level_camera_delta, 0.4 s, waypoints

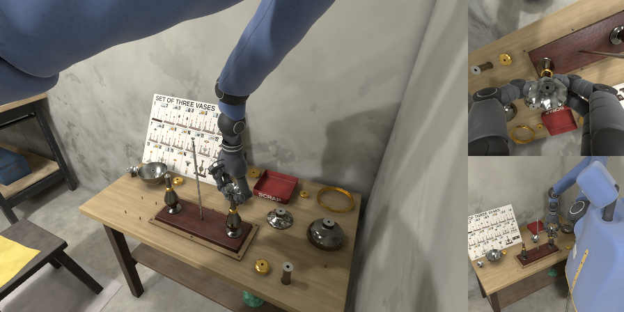R -15 573 648, -1 100 2, -61 -2 79, 16, tips 0 -21 158, 15 17 160, -15 19 160. Base. Camera 1493, -1 54 84, 100 2 0

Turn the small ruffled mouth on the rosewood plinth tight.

R499499501500592500485t500506497i500494497m500493497
